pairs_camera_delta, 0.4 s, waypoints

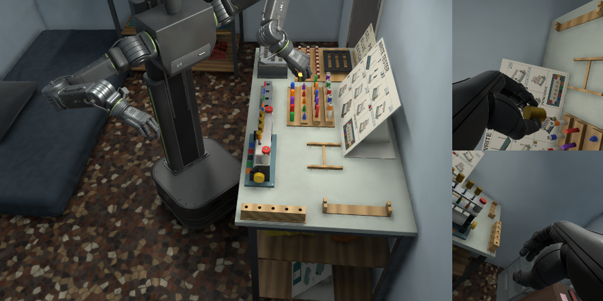R -236 -50 1312, 37 74 56, 81 3 -58, 21, tips 13 22 105, 20 56 105, 6 57 105, -8 34 55, -18 32 50. L 264 -263 1449, 29 40 87, -80 -40 45, 14, tips 13 -25 104, 21 -51 106, 5 -51 106, -9 -36 48, -18 -35 44. Base. Camera 1190, -7 -69 -72

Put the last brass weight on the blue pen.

R: position x=+0 y=+0 z=+0 grip=+1 thumb thumb_x=+0 thumb_y=+0 thumb_z=+0 index index_x=+0 index_y=+0 index_z=+0 middle middle_x=+0 middle_y=+1 middle_z=+0 ring ring_x=+0 ring_y=+0 ring_z=+0 little little_x=-1 little_y=+0 little_z=-1 | L: position x=-102 y=+46 z=-29 rotation rx=-0.7 ry=-3.1 rz=-3.2 grip=-13 thumb thumb_x=+1 thumb_y=-8 thumb_z=-2 index index_x=-1 index_y=+6 index_z=-2 middle middle_x=-1 middle_y=+2 middle_z=+0 ring ring_x=+0 ring_y=+0 ring_z=+0 little little_x=+0 little_y=+0 little_z=-1
